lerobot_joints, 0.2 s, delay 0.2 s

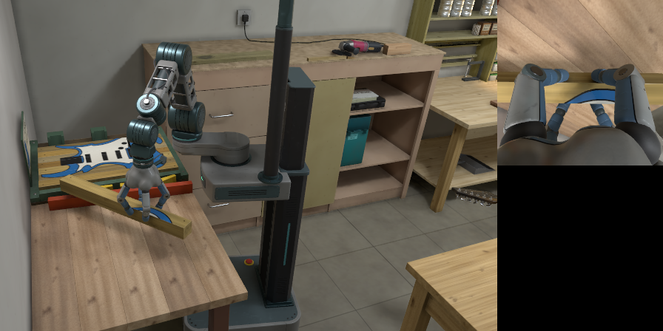R joints 5 -73 17 111 3 50 -33, 374 321 932, 4 2 -100, -15 99 1, 61, tips 0 -40 156, 40 0 157, 0 40 157, -40 0 157. Torso joints 589. Base. Camera 286 1529 1770, -17 -86 -49, -99 16 6
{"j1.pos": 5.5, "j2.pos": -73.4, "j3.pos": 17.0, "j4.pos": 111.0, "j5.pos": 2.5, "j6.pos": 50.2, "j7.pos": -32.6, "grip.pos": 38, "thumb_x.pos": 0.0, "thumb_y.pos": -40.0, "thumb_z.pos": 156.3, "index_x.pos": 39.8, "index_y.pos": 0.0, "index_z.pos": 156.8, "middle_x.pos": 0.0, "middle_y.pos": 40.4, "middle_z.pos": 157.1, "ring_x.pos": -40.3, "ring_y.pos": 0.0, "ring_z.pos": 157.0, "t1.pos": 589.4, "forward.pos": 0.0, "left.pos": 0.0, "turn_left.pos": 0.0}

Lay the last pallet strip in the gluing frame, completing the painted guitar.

{"j1.pos": 7.1, "j2.pos": -68.3, "j3.pos": 17.0, "j4.pos": 110.7, "j5.pos": 4.7, "j6.pos": 50.4, "j7.pos": -12.4, "grip.pos": 29, "thumb_x.pos": 0.0, "thumb_y.pos": -17.1, "thumb_z.pos": 147.3, "index_x.pos": 1.7, "index_y.pos": 0.0, "index_z.pos": 138.5, "middle_x.pos": 0.0, "middle_y.pos": 1.5, "middle_z.pos": 138.2, "ring_x.pos": -0.8, "ring_y.pos": 0.0, "ring_z.pos": 138.3, "t1.pos": 589.6, "forward.pos": 0.0, "left.pos": 0.0, "turn_left.pos": 0.0}
